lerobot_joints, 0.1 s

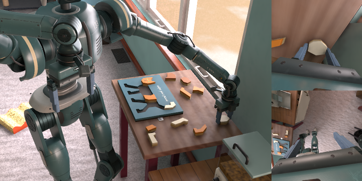R joints -20 138 39 106 -45 86 -141, 386 -250 494, 0 0 -100, 0 -100 0, 110. L joints 51 51 -71 39 -97 65 149, 473 543 21, -1 1 -100, 30 95 1, 60. Torso joints 455. Base. Camera 1052 -715 1070, -56 61 -56, 72 69 3
{"right_j1.pos": -19.7, "right_j2.pos": 137.5, "right_j3.pos": 38.7, "right_j4.pos": 106.3, "right_j5.pos": -45.1, "right_j6.pos": 86.2, "right_j7.pos": -140.7, "right_grip.pos": 100, "left_j1.pos": 51.2, "left_j2.pos": 50.5, "left_j3.pos": -71.1, "left_j4.pos": 39.2, "left_j5.pos": -96.6, "left_j6.pos": 64.5, "left_j7.pos": 148.9, "left_grip.pos": 55, "t1.pos": 454.9, "forward.pos": 0.0, "left.pos": 0.0, "turn_left.pos": 0.0}

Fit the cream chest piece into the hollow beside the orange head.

{"right_j1.pos": -19.7, "right_j2.pos": 137.5, "right_j3.pos": 38.7, "right_j4.pos": 106.3, "right_j5.pos": -45.1, "right_j6.pos": 86.2, "right_j7.pos": -140.7, "right_grip.pos": 100, "left_j1.pos": 51.3, "left_j2.pos": 50.5, "left_j3.pos": -71.1, "left_j4.pos": 39.2, "left_j5.pos": -96.6, "left_j6.pos": 64.5, "left_j7.pos": 149.0, "left_grip.pos": 47, "t1.pos": 454.9, "forward.pos": -0.1, "left.pos": 0.0, "turn_left.pos": 0.0}
